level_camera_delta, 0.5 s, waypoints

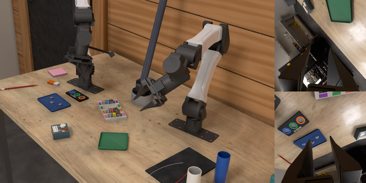R -196 662 1461, -21 96 -21, 38 -12 -92, 42. L 28 617 1146, -81 58 -10, 53 65 -54, 42. Camera 1645, 1 45 90, 100 -3 0

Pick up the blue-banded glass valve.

R582559503519511478500 L430505545559523526500
